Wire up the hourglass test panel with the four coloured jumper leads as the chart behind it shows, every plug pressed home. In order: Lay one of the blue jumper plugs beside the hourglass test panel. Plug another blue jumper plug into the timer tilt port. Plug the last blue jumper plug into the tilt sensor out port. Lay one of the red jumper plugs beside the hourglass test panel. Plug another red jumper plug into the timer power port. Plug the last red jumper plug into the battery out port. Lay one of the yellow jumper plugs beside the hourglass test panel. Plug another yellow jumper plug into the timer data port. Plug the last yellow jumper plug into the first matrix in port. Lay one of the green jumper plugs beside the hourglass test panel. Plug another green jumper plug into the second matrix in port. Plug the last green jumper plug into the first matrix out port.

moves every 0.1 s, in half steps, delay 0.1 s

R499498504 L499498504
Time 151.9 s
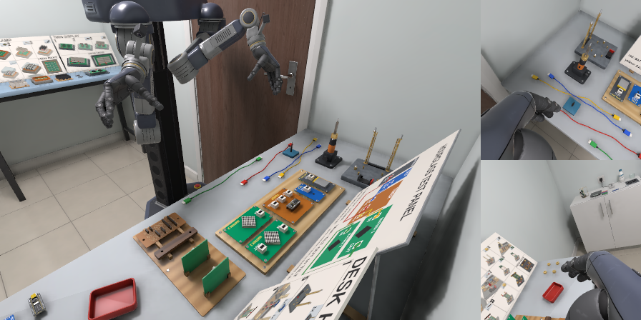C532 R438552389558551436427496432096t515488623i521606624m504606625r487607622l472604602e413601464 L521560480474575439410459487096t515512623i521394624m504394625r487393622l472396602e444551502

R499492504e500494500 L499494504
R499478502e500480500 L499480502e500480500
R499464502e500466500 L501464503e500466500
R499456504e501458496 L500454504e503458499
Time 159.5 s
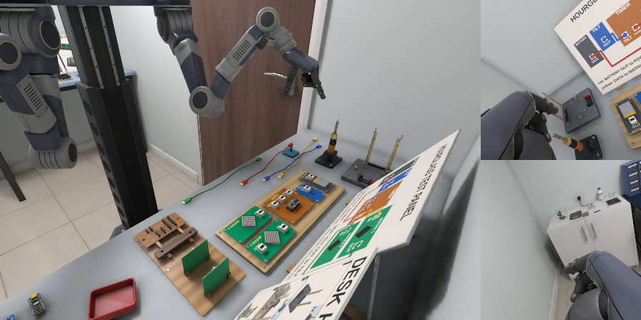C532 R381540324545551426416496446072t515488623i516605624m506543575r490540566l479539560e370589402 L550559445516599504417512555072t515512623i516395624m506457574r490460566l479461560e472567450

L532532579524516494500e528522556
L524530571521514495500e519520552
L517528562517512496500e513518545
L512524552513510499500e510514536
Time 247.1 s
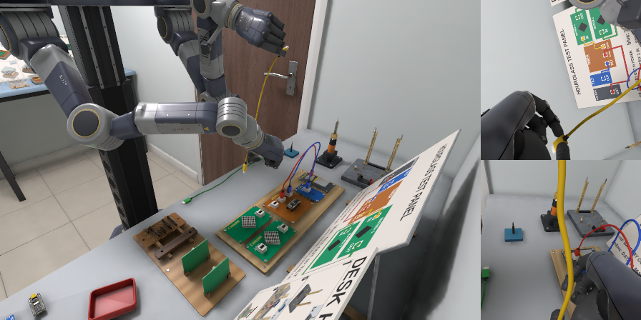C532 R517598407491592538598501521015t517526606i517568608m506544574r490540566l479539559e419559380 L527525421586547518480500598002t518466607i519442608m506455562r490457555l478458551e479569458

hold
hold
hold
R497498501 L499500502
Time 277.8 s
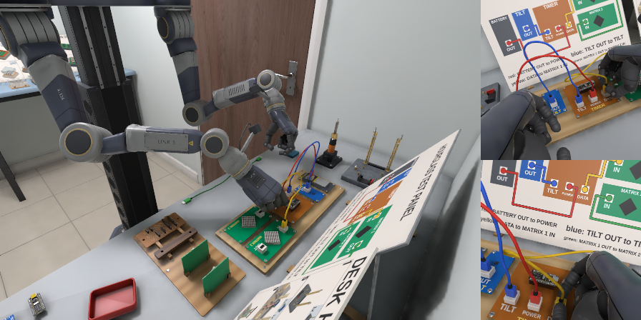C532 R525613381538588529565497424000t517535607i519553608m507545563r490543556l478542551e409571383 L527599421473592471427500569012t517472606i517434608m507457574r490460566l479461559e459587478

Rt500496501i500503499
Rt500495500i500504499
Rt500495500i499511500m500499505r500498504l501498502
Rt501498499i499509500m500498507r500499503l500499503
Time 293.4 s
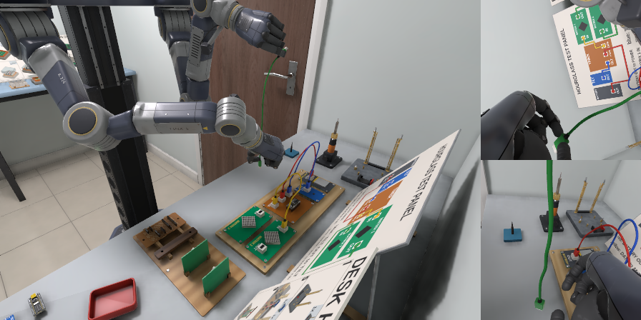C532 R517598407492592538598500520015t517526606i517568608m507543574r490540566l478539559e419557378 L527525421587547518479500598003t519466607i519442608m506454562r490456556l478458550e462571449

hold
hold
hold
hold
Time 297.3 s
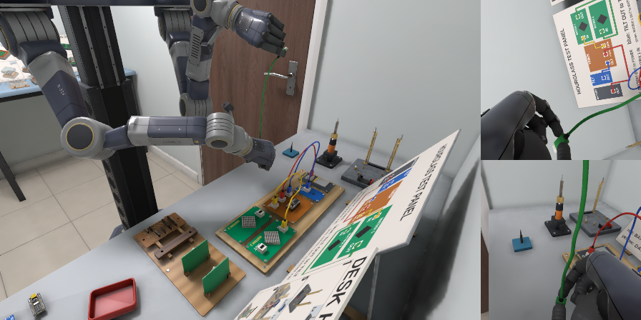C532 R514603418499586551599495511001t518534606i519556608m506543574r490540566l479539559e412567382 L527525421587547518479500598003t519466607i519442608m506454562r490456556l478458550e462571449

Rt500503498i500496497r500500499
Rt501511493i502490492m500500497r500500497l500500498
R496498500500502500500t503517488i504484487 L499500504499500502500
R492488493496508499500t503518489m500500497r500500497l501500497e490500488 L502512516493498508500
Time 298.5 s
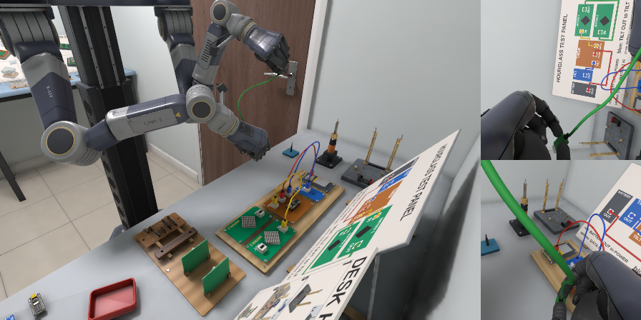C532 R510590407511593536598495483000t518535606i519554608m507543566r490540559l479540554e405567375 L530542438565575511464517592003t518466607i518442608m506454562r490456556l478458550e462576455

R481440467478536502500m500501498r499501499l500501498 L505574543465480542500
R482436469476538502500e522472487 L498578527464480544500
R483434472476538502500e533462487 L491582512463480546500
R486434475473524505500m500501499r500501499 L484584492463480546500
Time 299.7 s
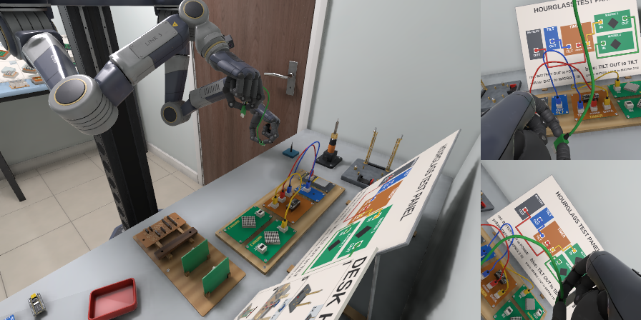C532 R502551390505596473587483454000t518536606i519554608m507545563r490542556l478542551e423541371 L516595423484585449413512547003t518466607i518442608m506454562r490456556l478458550e436590486

R496468499485500505500 L468544445481488523500t502480488i504518487
R496470499485500505500 L471540448482492519500
R496474499487500506500 L473534453485492518500
R496484500492500503500 L482520474492494510500
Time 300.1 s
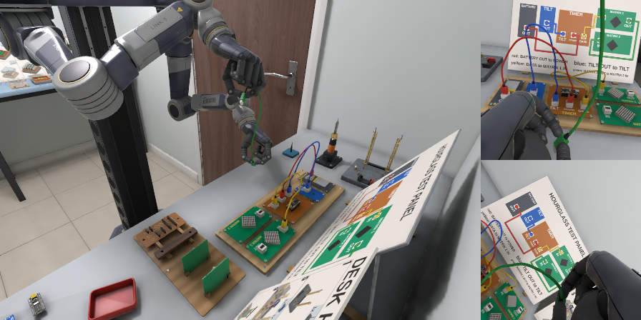C532 R502544389500592461588481456000t518536606i519554608m507545563r490542556l478542551e427533371 L509605410475572435408503538002t518466607i518442608m506454562r490456556l478458550e439591502

R497494501 Lt501482489i504517488
Lt501486492i503513491m500500499r500500499
L497498501t500491495i502509494
Lt500493497i502507496
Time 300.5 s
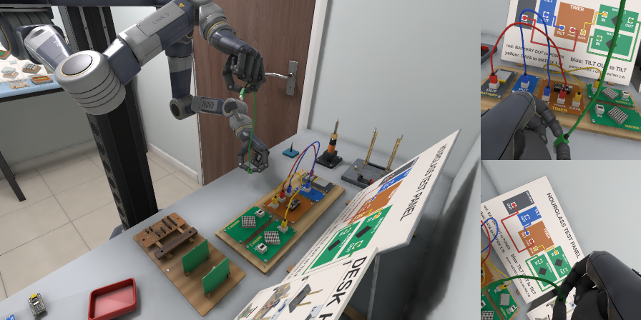C532 R501542389499591458588481457000t518536606i519554608m507545563r490542556l478542551e428532372 L507607406474568432407500536003t518466607i518442608m506454562r490456556l478458550e440591504

Lt500498499i501503499m500500501r500500501
Lt500501500i500499500m500500501
Lt500502500i499498500
Lt500504500i499496499
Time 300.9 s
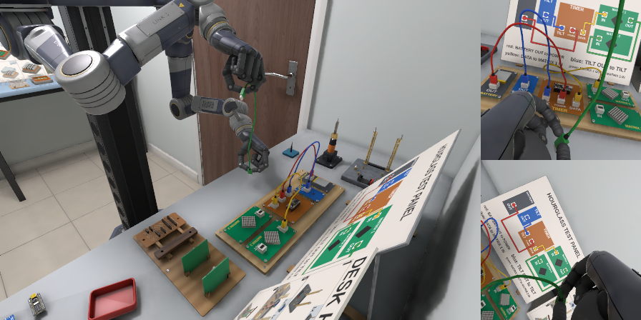C532 R501542389499591458588481457000t518536606i519554608m507545563r490542556l478542551e428532372 L507607406474568432407500536003t518466607i519442608m506454562r490456556l478458550e440591503

Lt500504500i499496499
Lt500507500i499492500m500501505r500500503l500502503
Lt499505499m500501506r500502506l501503504
Lm500500506r500502504l500502504
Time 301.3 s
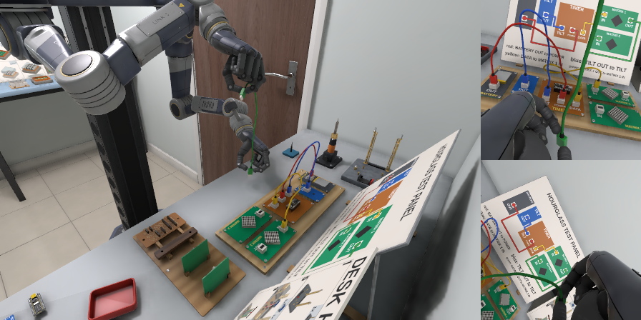C532 R501542389499591458588481457000t518536606i519554608m507545563r490542556l478542551e428532372 L507607406474568432407500536011t518471607i518437607m506455563r490456557l478458551e440591503

Lm500500506r500502505l501502504
L497498501m500501505r500502503l501500505
L503494510m500501504r500502504l501500504
L509488516501502498500r500500502
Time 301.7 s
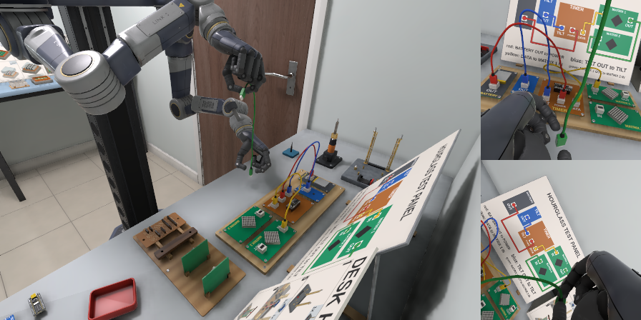C532 R501542389499591458588481457000t518536606i519554608m507545563r490542556l478542551e428532372 L507607406474568432407500536016t517474606i517432608m506456572r490459563l479461557e440591503

L512482519514508492500m500500501r500500502l500500501
L511480521527514487500m500500501
L509480521532518484500
L512478519532520482500
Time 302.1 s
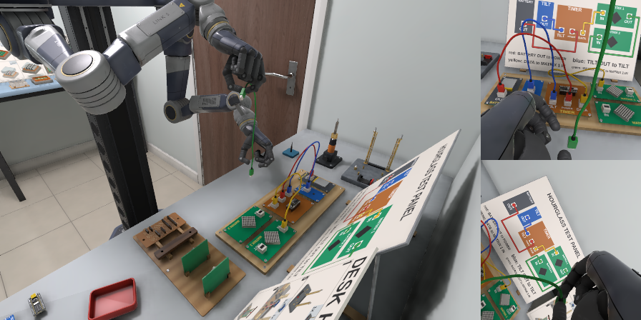C532 R502542389499591458588481457000t518536606i519554608m507545563r490542556l478542551e428532372 L510604411474576441409501541015t517474606i517432608m506456574r490460566l479461559e436591490

L514478520532518482500
L512480519530516484500
L506486513519510490500
hold
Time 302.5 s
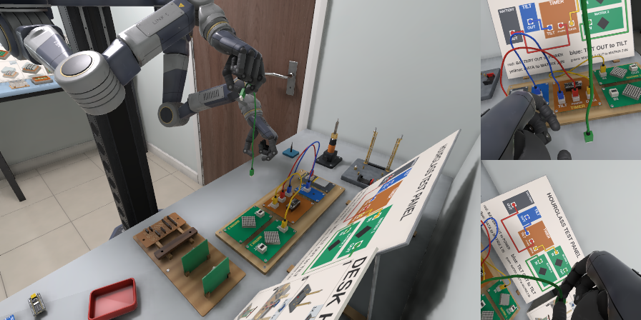C532 R501542389499591458588481457000t518536606i519554608m507545563r490542556l478542551e428532372 L513601416478591464416501554015t517474606i517432608m506456574r490460566l479461559e437587473

hold
hold
hold
hold
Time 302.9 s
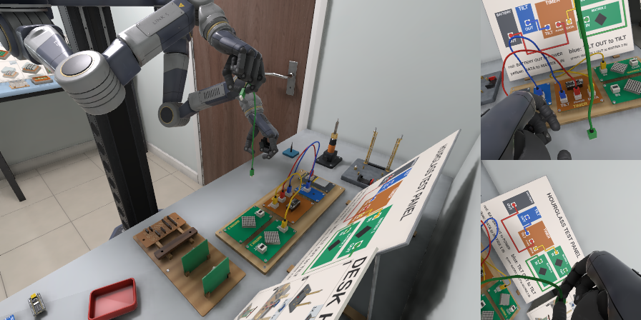C532 R501542389499591458588481457000t518536606i519554608m507545563r490542556l478542551e428532372 L514600416479592467416500555015t517474606i517432608m506456574r490460566l479461559e438587472

hold
hold
hold
L495510490498504499500i500501500
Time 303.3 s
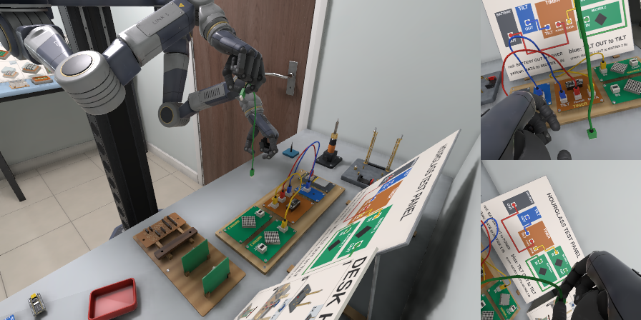C532 R501542389499591458588481457000t518536606i519554608m507545563r490542556l478542551e428532372 L514600416479592467416500555015t517474606i517432608m506456574r490460566l479461559e438587472

L493520480496506499500t500497499i500503499m500500499r500500499
L490522475494506498500t500500501i500501500m499500500r499500500
L488520474494506498500t500499500m500500501
L488516481494506498500m500500501r500500501
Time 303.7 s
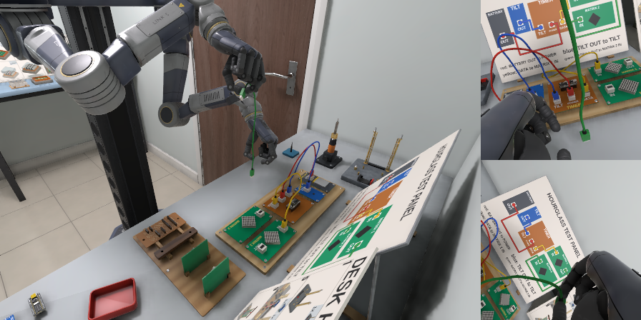C532 R501542389499591458588481457000t518536606i519554608m507545563r490542556l478542551e428532372 L513604413478591466418502558013t517473606i517434607m506456574r490460565l479461559e437588474

L489510485494506498500
L486510482e494498500
L483510478498502499500
L489504485
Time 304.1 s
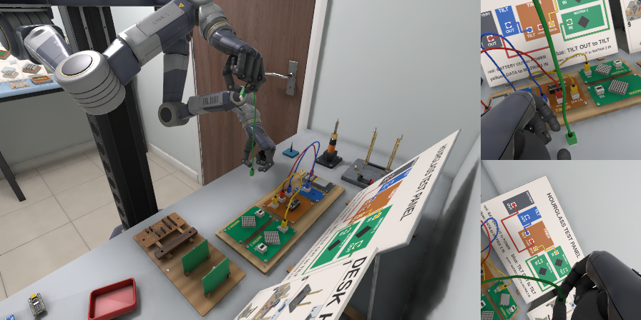C532 R501542389499591458588481457000t518536606i519554608m507545563r490542556l478542551e428531372 L510607408478590464421505561013t517473606i517433608m506456574r490460566l479461559e436588476

L493500495
hold
hold
L496500499500502500500t500496500i500504500
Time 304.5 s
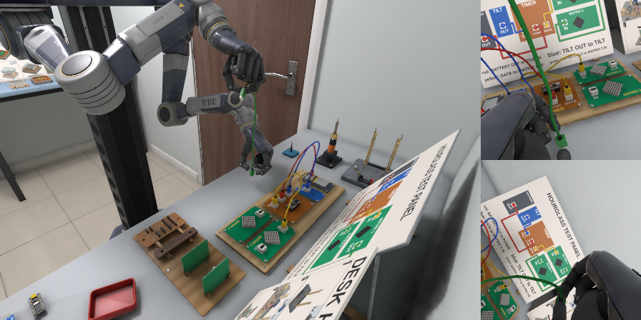C532 R501542389499591458588481457000t518536606i519554608m507545563r490542556l478542551e428532372 L509608406478590463421505561013t517473606i517433608m506456574r490460566l479461559e436588476

L494500498498504499500i500505500
L494500498t500496500
Lt500497500i500505500
Li500505500
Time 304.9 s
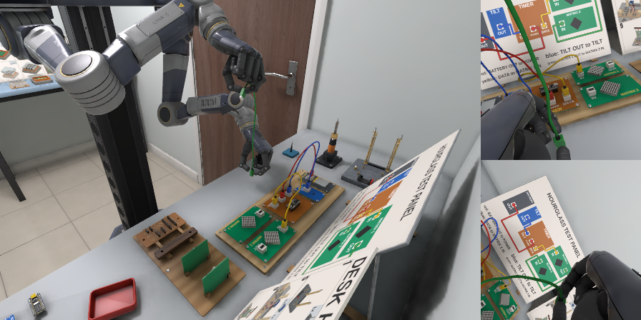C532 R501542389499591458588481457000t518536606i519554608m507545563r490542556l478542551e428532372 L508608405477590463422506563008t517470606i518437608m506456574r490460566l479461559e436588477

Lt500498500i500505500
Lt501498500i501505500
Lt501497500i501505500
Lt500497500i501505499
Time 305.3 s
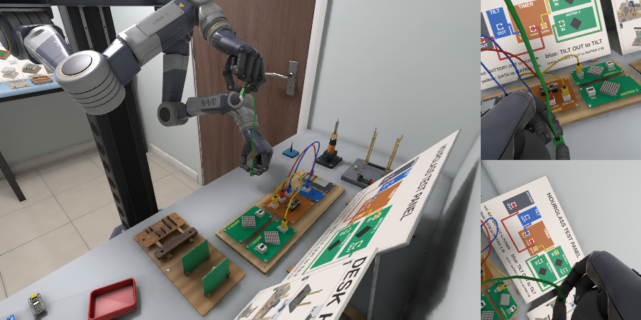C532 R501542389499591458588481457000t518536606i519554608m507545563r490542556l478542551e428532372 L508608405477590463422506563003t517467606i518442608m506456574r490460566l479461559e436588477

Lt500497500i501505499
R495504496503500499500 L498496499t500497498i501504497m500500499r500500499
R481530467513502494500 L499488485t501490494i502511493m500500497r500500497l500500498
R466560438523506491500 L500480466t502483489i503516488
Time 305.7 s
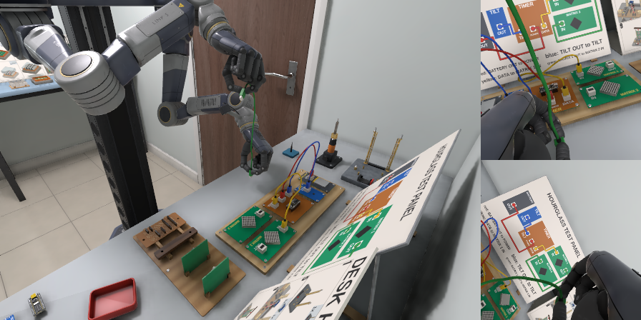C532 R501543389499591458588481457000t518536606i519554608m507545563r490542556l478542551e427532371 L508608405477590463422506563000t518465607i519446608m506456574r490460566l479461559e436588477

R459572422528508489500 L500476438t502482488i503517487m500500497r500500497l501500497
R457572422528508487500e407572464 L502476417503500499500t503480488i504518487m500500497r500500497
R458570424528508487500 L503480409m500500497r500500497l501499498
R458570426528508489500 L503486409m500500497r500500497l500500498
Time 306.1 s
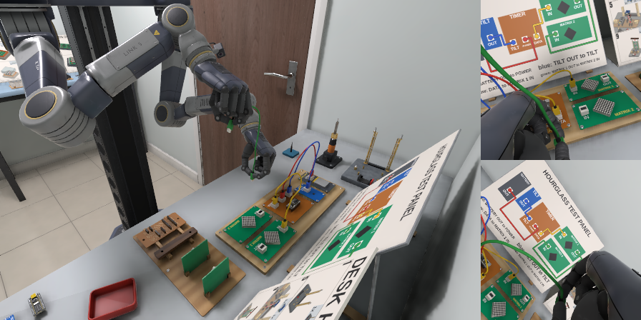C532 R494558374505597477584484449000t518536606i519554608m507545563r490542556l478542551e409548362 L509603392477590464422505563000t518465606i519446608m506456571r490460563l479461556e437583464

R459572427528508489500 L504492412m500500497r500500497l500500498
R459572427526508488500 L504496412e512458440
R459574427526508488500 L504498410m500500497r500499497l500499498
R460574425528508489500e429542522 L503500409
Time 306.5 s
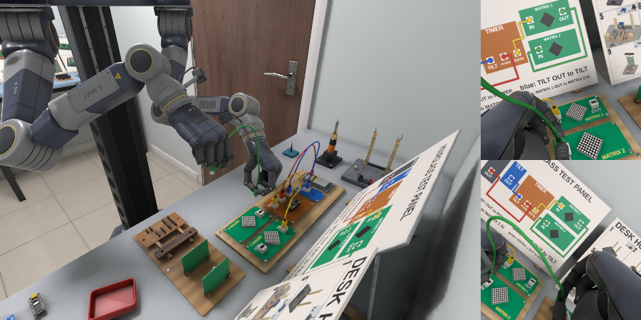C532 R485574358512599498580489441000t518536606i519554608m507545563r490542556l478542551e389563363 L510602372477591464422505563000t518465606i519446608m506456567r490460559l479461554e439575450

R460572425528508489500e440532522 L504506410m500500497l500499498
R461570429528508489500e455528523 L504508416499500497500
R468558443526508488500e469520518 L503508441m500499498r499499499l500499499
R477540459523508490500 L501508468
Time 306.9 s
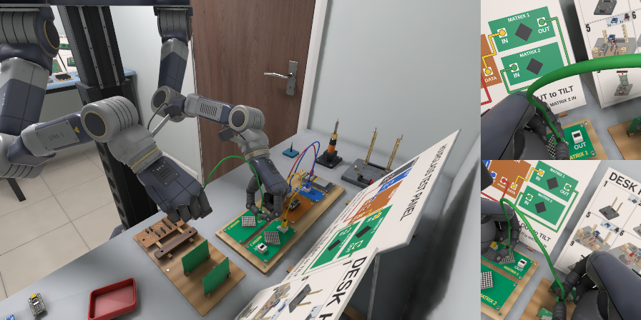C532 R477591341521596518575496434000t518536606i519554608m507545563r490542556l478542551e375571368 L511603351477591465423505563000t518465606i519446608m506456564r490459557l478459552e446565439

R488520481515506493500 L501518475
L502528473r500498499
R499498502 L500520483
hold
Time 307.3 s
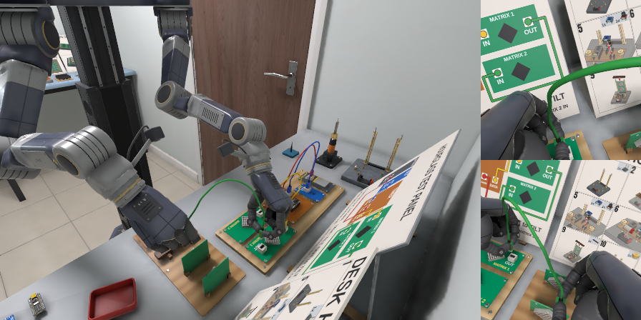C532 R474596336527592529573500431000t518536606i519554608m507545563r490542556l478542551e373573370 L512607343478591464423506563000t518465606i519446608m506455563r490458556l478459551e450561436

hold
hold
hold
hold
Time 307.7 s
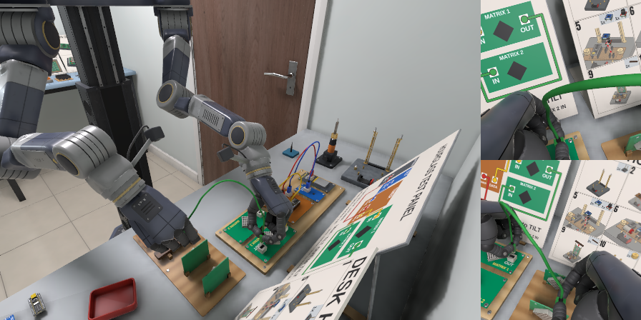C532 R474596336527592529573500431000t518536606i519554608m507545563r490542556l478542551e372573370 L512608343478591464423506563000t518465606i519446608m506455563r490457556l478458551e451560436

R502498505
R502498507 L500500504
hold
hold
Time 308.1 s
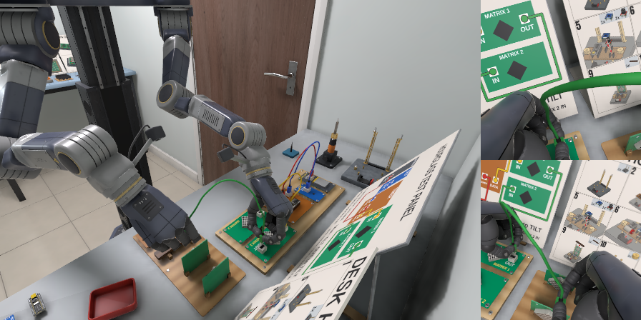C532 R474596336527592529573500431000t518536606i519554608m507545563r490542556l478542551e373573370 L512608343478591464423506563000t518465606i519446608m506455563r490457556l478458551e451561436

R501498503
hold
L500502504
L500512504501502498500
L500516504501504498500
L500512504501506498500
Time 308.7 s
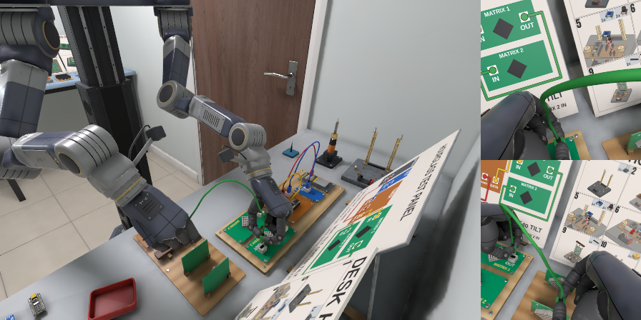C532 R474596336527592529573500431000t518536606i519554608m507545563r490542556l478542551e373573370 L512609343478591464423506563000t518465606i519446608m506455563r490457556l478458551e451561437

L501506503500504500500
L501504503500504500500
L499506504501508498500
R499500502 L497512503505514493500
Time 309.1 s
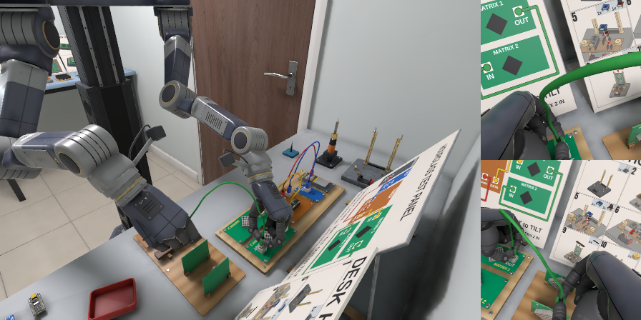C532 R474596336527592529573500431000t518536606i519554608m507545563r490542556l478542551e373573370 L512611343477591466425506566000t518465606i519446608m506455563r490457556l478458551e453561437

L497514503507506494500
L496514505503490499500
L497516507495476507500
L498516510488468515500
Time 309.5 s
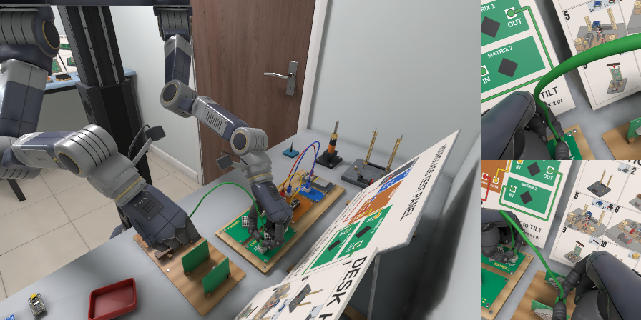C532 R474596336527592529573500431000t518536606i519554608m507545563r490542556l478542551e373573370 L512612343480593468427508568000t518465606i519446608m506455563r490457556l478458551e453561437

L497516507491480512500
L496516505503506499500
L494518504508518495500
hold
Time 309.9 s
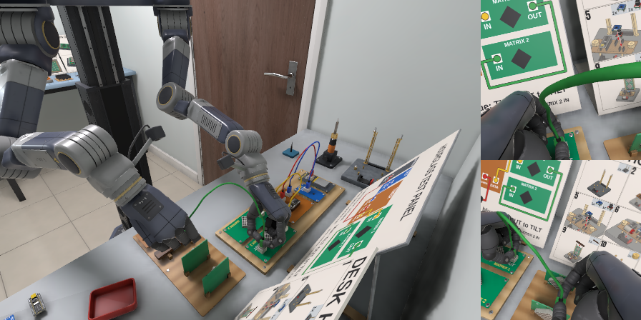C532 R474596336527592529573500431000t518536606i519554608m507545563r490542556l478542551e373573370 L512612343480590461419507559000t518464606i519446608m506455563r490457556l478458551e451562438

L496516505504504501500
hold
hold
L495518507
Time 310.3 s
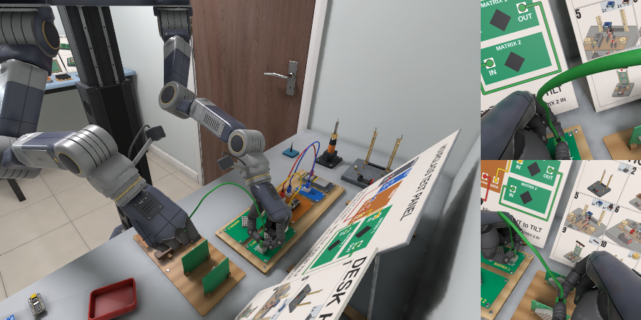C532 R474596336527592529573500431000t518536606i519554608m507545563r490542556l478542551e373573370 L512613343479591464422507563000t518465606i519446608m506455563r490457556l478458551e452562437

L496522505
L495526507
L495522507
hold
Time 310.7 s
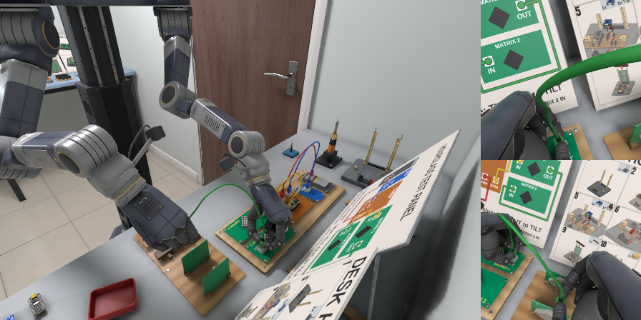C532 R474596336527592529573500431000t518536606i519554608m507545563r490542556l478542551e373573370 L512614343479591464422507563000t518465606i519446608m506455563r490457556l478458551e453562438

L493522506
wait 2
L496514505502500501500
L496508505502498501500
L499502504502496501500
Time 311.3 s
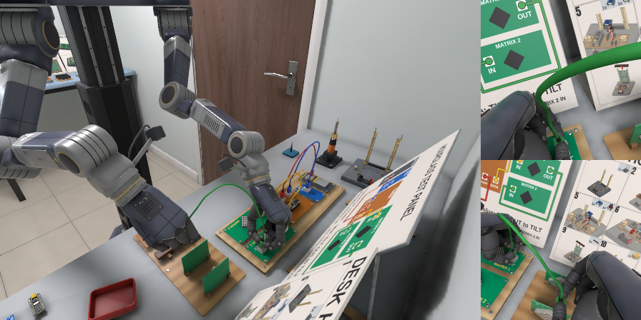C532 R474596336527592529573500431000t518536606i519554608m507545563r490542556l478542551e373573370 L512613343480591464422507562000t518465606i519446608m506455563r490457556l478458551e452562438

L499496502
hold
L499496502
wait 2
Lt501489494i502510494
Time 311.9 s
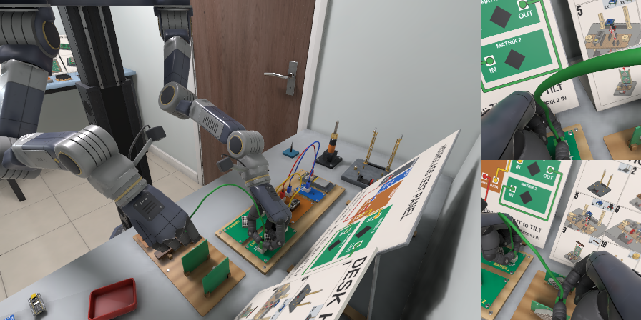C532 R474596336527592529573500431000t518536606i519554608m507545563r490542556l478542551e373573370 L512613343480591464421506561000t518465606i519446608m506455563r490457556l478458551e452562437

Lt500500499i500501500
Lt500502500i500499500
Lt500503501i500497500
L499498504t501504500i500496499
Lt500508501i499490499m500501503r500501502l500501502
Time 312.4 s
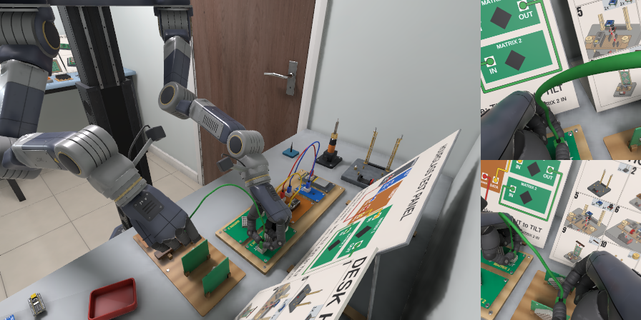C532 R474596336527592529573500431000t518536606i519554608m507545563r490542556l478542551e373573370 L512613343480591464421507561002t518466607i519445609m506455563r490457556l478458551e452562437

Lt500505499m500501507r500503503l500501504
Lt500502500m500502507r500502506l500501503
Rt502519488i504481485r500501499 Lm500501507r500501504l501502503
Lm500500505r500500503l501502503
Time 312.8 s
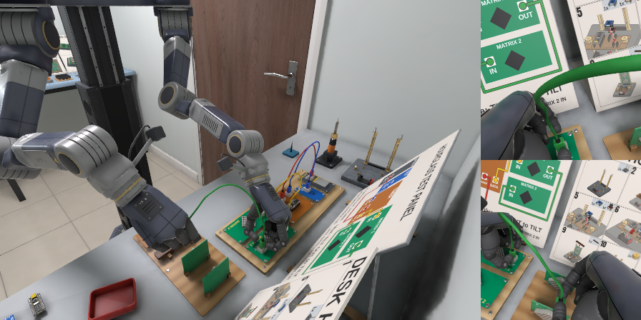C532 R474596336527592529573500431000t518536606i519554608m507545563r490542556l478542551e373573370 L512613343480591464421507561012t518473606i518435608m506457569r490460559l478460554e452562437

L502494507t500499500r500500502l501501503
L505484510m500499502r500500502
L511468517r500500502l500500502
L518454526r500500502
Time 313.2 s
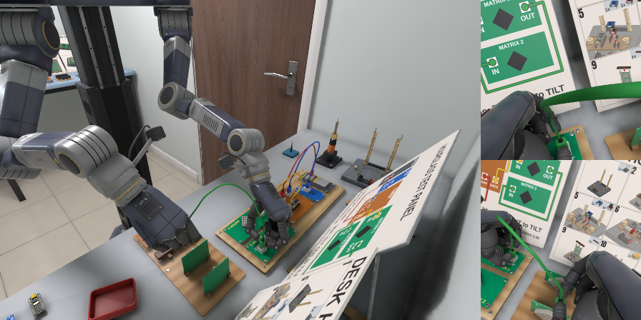C532 R474596336527592529573500431000t518536606i519554608m507545563r490543556l478542551e373573370 L513612344480591464421507561011t518471607i518435608m506457573r490460563l479461558e451562438

L521434534r500500502l500500502e495492492
L518412537502502501500r500500502
L513396539502504501500
L506392541501504503500
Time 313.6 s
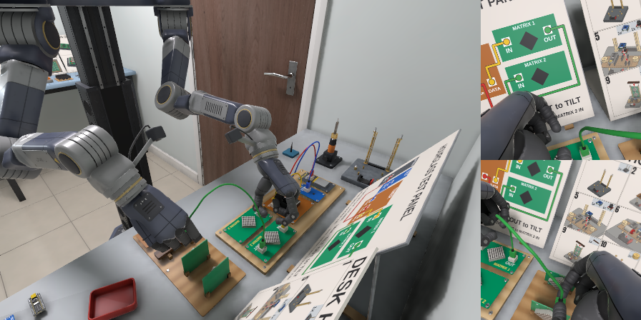C532 R474596336527592529573500431000t518536606i519554608m507545563r490543556l478542551e373573370 L517597350480591464421506561011t518471607i518435608m506456574r490460565l478461560e449561437

R507498509 L503406555501504503500
R521500523501502498500 L502428580504504501500
R541502539501506496500 L502452601504504501500e493510506
R558504556500506494500 L502474612501504503500
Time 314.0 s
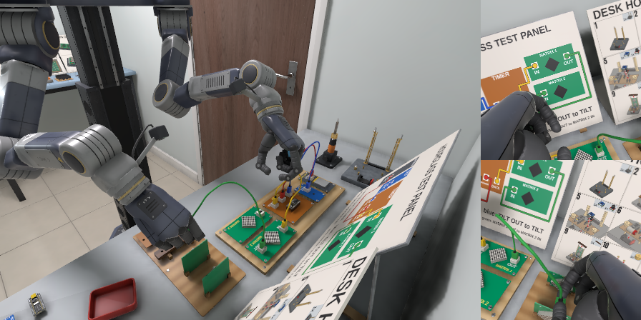C532 R476596338528592529572500431000t518536606i519554608m507545563r490543556l478542551e374573371 L518577363478592466423505563011t518471607i518435608m506456574r490460566l478461560e448560436

R568506564500506494500 L502492614501504503500
R571508566502506494500 L502506614503504503500
R571508566500506494500e545496506 L501524610503504503500
R569508565500506494500 L501544603503504503500
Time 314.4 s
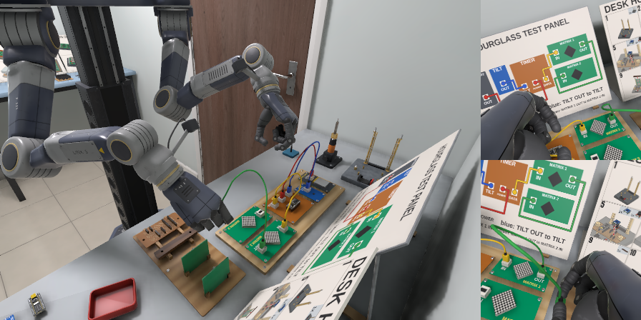C532 R491598351533590529569498428000t518536606i519554608m507545563r490543556l478542551e382575374 L518575387477592468424504565011t518471607i518435608m506456574r490460566l478461560e447567441

R568512564500506494500 L502566591503504503500
R569516565502506494500 L501584575502504501500e490540550
R557516554502506494500 L501582554502504501500
R531512531500506494500 L499566532503504503500
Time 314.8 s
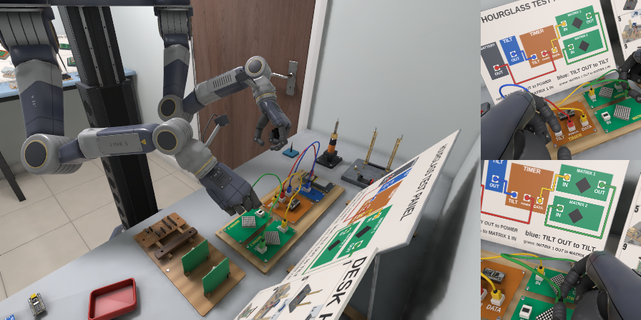C532 R507601365538588528565496425000t518536606i519554608m507545563r490543556l478542551e393574376 L518589407475592470426502567011t518471607i518435608m506456574r490460566l478461560e445576451

R518516520 L498544516
R518528520 L498518506
R517526517 L497502501
R507512509
